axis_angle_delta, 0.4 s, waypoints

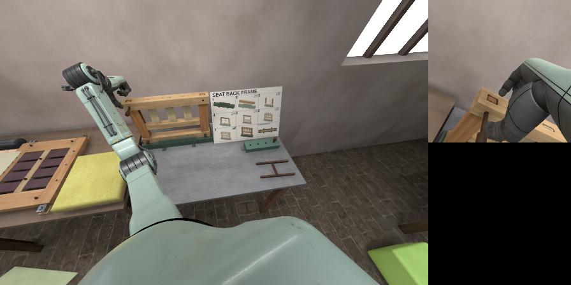R 864 -100 424, 21 -10 -97, 77 -60 23, 38, tips 19 17 148, 19 96 150, 8 52 90, -13 49 80. Base. Head -40 50. Camera 89 -50 833, 49 -41 -77, -64 -77 0

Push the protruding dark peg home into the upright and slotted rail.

position: 0.6 -0.8 -0.4; rotation: 0.21 0.77 0.61 10.7; gripper: 3.8; thumb: 0.0 0.1 0.0; index: -0.1 -0.1 0.0; middle: 0.0 0.0 0.0; ring: 0.0 0.0 0.0
base: 0.0 0.0 0.0
head: 0.1 0.0
